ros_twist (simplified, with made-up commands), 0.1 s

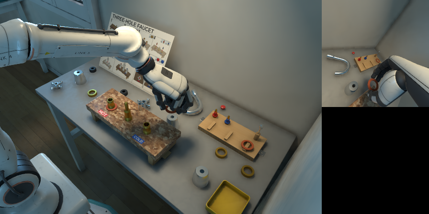R 578 -139 171, 2 -1 -100, 52 -86 2, 40, tips 22 35 177, 34 96 178, 9 95 178, -14 60 79, -31 60 73. Base. Camera 86 -519 777, 54 47 -70, 66 -76 -1

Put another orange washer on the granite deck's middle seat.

twist: {linear: {x: -0.125, y: 0.173, z: 0.083}, angular: {x: -0.02, y: 0.00, z: -0.08}}
gripper: {position: 0.025}
thumb: {thumb_x: 0.000, thumb_y: 0.000, thumb_z: 0.000}
index: {index_x: 0.000, index_y: 0.000, index_z: 0.000}
middle: {middle_x: 0.000, middle_y: 0.000, middle_z: 0.000}
ring: {ring_x: 0.000, ring_y: 0.000, ring_z: 0.000}
little: {little_x: 0.000, little_y: 0.000, little_z: 0.000}
cmd_vel: {linear: {x: 0.000, y: 0.000}, angular: {z: 0.00}}
